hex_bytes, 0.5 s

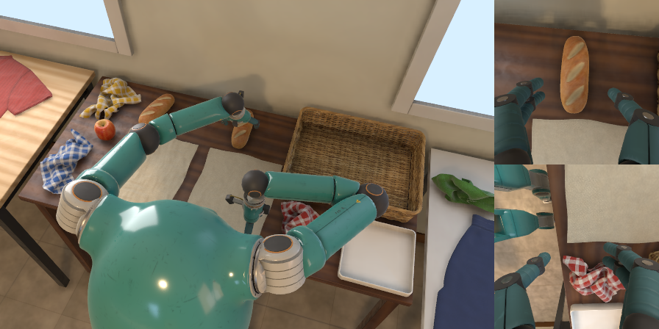R 34 1165 605, -1 100 0, 27 1 96, 79, tips 0 -49 145, 12 48 147, -12 48 147. L -4 1193 1044, 11 89 44, 97 0 -24, 97, tips 0 57 145, 12 -57 147, -12 -57 147. Base. Camera 2050, 1 81 58, 100 -2 0

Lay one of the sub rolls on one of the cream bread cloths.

8008008008008008005EC8008008008008008008008008008567E5AF180B8708044EF8007BE801800850801800850801800800800
